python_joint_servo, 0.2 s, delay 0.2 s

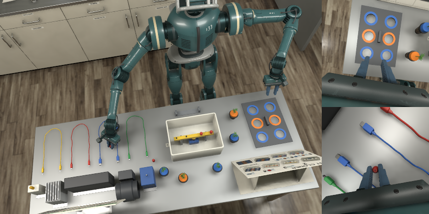R joints 30 51 -24 52 -135 60 28, 499 -612 18, 27 -25 -93, -64 -76 2, 16. L joints 40 88 -53 121 -108 62 32, 407 386 183, 34 -4 -94, -9 -100 1, 32. Torso joints 494. Base. Camera 1085 -251 1617, -44 -1 -90, 15 98 -8
right.servo_j([0.516, 0.882, -0.413, 0.910, -2.356, 1.039, 0.486])
right.gripper.move(0.016)
left.servo_j([0.698, 1.528, -0.924, 2.105, -1.891, 1.084, 0.550])
left.gripper.move(0.032)
torso.move(0.494)
base.move(0.000, 0.000, 0.000)

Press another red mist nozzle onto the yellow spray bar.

right.servo_j([0.509, 0.904, -0.409, 0.960, -2.350, 1.071, 0.504])
right.gripper.move(0.000)
left.servo_j([0.698, 1.529, -0.925, 2.105, -1.891, 1.085, 0.550])
